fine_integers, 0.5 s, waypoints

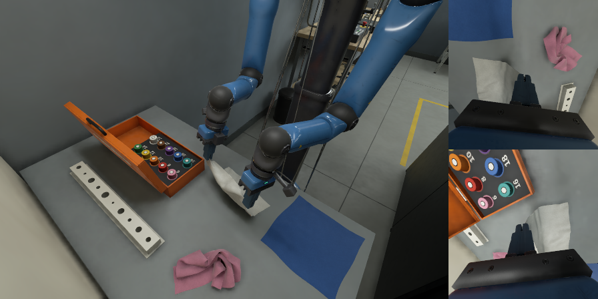R 478 -129 145, 21 -6 -98, -94 27 -22, 2. L 543 95 144, 21 -6 -98, 94 -27 22, 2. Base. Camera 883 251 701, -58 -44 -69, -63 77 4
47810,-12937,14489,-17989,23946,-2678,169,54279,9460,14370,23693,17777,1976,205,0,0,0

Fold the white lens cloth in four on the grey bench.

50827,-13738,12032,-18087,24069,-2410,75,57281,8614,11952,23866,17892,1776,75,17,-1,-1
